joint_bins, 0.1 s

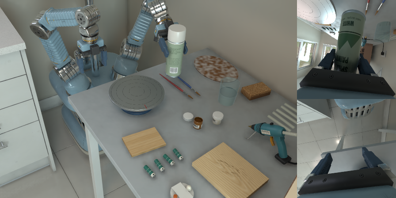R joints -5 9 22 71 -23 109 22, 424 -203 839, 0 0 -100, 0 100 0, 94. L joints -25 19 11 67 -46 42 26, 650 49 948, 89 -22 -40, 24 97 0, 68. Torso joints 171. Camera 1430 -622 1559, -63 44 -64, 55 83 3

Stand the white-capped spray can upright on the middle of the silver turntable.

128 128 128 128 128 128 128 255 123 134 130 122 128 129 126 159 128
